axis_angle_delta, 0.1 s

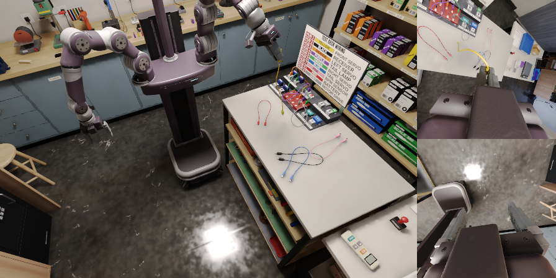R 238 -499 120, 0 0 -100, 0 -100 0, 94. L 469 358 460, 39 46 -80, 87 11 48, 8. Base. Camera 1158 -176 978, -61 17 -78, 36 93 -8

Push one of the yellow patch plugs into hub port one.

right position: 0.0 0.0 0.0; rotation: -0.26 -0.96 -0.06 0.1
left position: -0.1 0.2 0.0; gripper: 0.0
base: 0.0 0.0 0.0
